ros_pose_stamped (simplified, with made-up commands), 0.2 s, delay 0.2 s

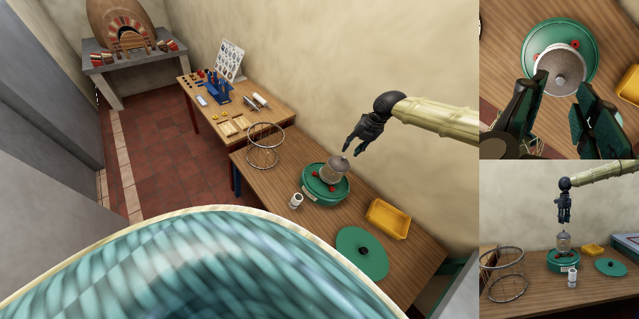R 810 -17 1072, 1 1 -100, 15 -99 0, 38. Base. Camera 106 48 1623, 46 40 -79, 66 -75 0
pose: {position: {x: 0.8103, y: -0.0168, z: 1.0719}, orientation: {x: -0.997, y: -0.077, z: -0.003, w: 0.003}}
gripper: {position: 0.0380}
base: {forward: 0.0000, left: 0.0000, turn_left: 0.000}

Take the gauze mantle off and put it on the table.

pose: {position: {x: 0.8108, y: -0.0174, z: 1.0678}, orientation: {x: -0.997, y: -0.079, z: 0.001, w: 0.000}}
